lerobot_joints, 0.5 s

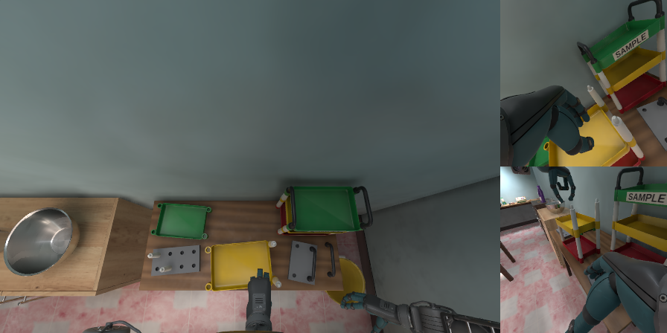R joints 0 79 -94 88 7 37 51, -22 -381 214, -50 36 -78, 69 71 -11, 96, tips 15 -12 123, 21 106 124, 4 106 125, -13 107 122. L joints -9 20 -91 118 -48 -95 86, 96 -40 330, 3 -2 -100, -100 1 -3, 26, tips 15 -26 124, 24 -68 125, 7 -67 126, -10 -40 66. Torso joints 660. Base. Head 0 69. Camera 216 0 1078, 36 0 -93, 0 -100 0
{"right_j1.pos": -0.3, "right_j2.pos": 78.9, "right_j3.pos": -94.0, "right_j4.pos": 88.1, "right_j5.pos": 7.1, "right_j6.pos": 37.2, "right_j7.pos": 50.6, "right_grip.pos": 100, "right_thumb_x.pos": 15.0, "right_thumb_y.pos": -12.1, "right_thumb_z.pos": 123.1, "right_index_x.pos": 21.1, "right_index_y.pos": 105.7, "right_index_z.pos": 124.2, "right_middle_x.pos": 4.0, "right_middle_y.pos": 106.4, "right_middle_z.pos": 125.3, "right_ring_x.pos": -12.5, "right_ring_y.pos": 106.7, "right_ring_z.pos": 121.6, "left_j1.pos": -9.0, "left_j2.pos": 20.4, "left_j3.pos": -91.3, "left_j4.pos": 118.2, "left_j5.pos": -48.5, "left_j6.pos": -94.8, "left_j7.pos": 85.6, "left_grip.pos": 27, "left_thumb_x.pos": 14.7, "left_thumb_y.pos": -26.4, "left_thumb_z.pos": 124.5, "left_index_x.pos": 24.0, "left_index_y.pos": -67.8, "left_index_z.pos": 125.1, "left_middle_x.pos": 6.6, "left_middle_y.pos": -67.5, "left_middle_z.pos": 125.6, "left_ring_x.pos": -9.8, "left_ring_y.pos": -40.5, "left_ring_z.pos": 66.0, "t1.pos": 660.2, "forward.pos": 0.0, "left.pos": 0.0, "turn_left.pos": 0.0, "pan.pos": 0.0, "tilt.pos": 68.8}

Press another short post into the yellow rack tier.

{"right_j1.pos": -0.3, "right_j2.pos": 78.9, "right_j3.pos": -94.0, "right_j4.pos": 88.1, "right_j5.pos": 7.0, "right_j6.pos": 37.1, "right_j7.pos": 50.6, "right_grip.pos": 100, "right_thumb_x.pos": 14.9, "right_thumb_y.pos": -12.0, "right_thumb_z.pos": 123.1, "right_index_x.pos": 21.1, "right_index_y.pos": 105.6, "right_index_z.pos": 124.3, "right_middle_x.pos": 3.9, "right_middle_y.pos": 106.3, "right_middle_z.pos": 125.3, "right_ring_x.pos": -12.6, "right_ring_y.pos": 106.7, "right_ring_z.pos": 121.6, "left_j1.pos": -8.1, "left_j2.pos": 42.8, "left_j3.pos": -90.0, "left_j4.pos": 127.2, "left_j5.pos": -46.6, "left_j6.pos": -85.2, "left_j7.pos": 94.3, "left_grip.pos": 27, "left_thumb_x.pos": 14.7, "left_thumb_y.pos": -26.6, "left_thumb_z.pos": 124.5, "left_index_x.pos": 24.0, "left_index_y.pos": -67.9, "left_index_z.pos": 125.3, "left_middle_x.pos": 6.6, "left_middle_y.pos": -68.0, "left_middle_z.pos": 125.6, "left_ring_x.pos": -9.8, "left_ring_y.pos": -40.5, "left_ring_z.pos": 66.1, "t1.pos": 660.4, "forward.pos": 0.0, "left.pos": 0.0, "turn_left.pos": 0.0, "pan.pos": -0.1, "tilt.pos": 68.8}
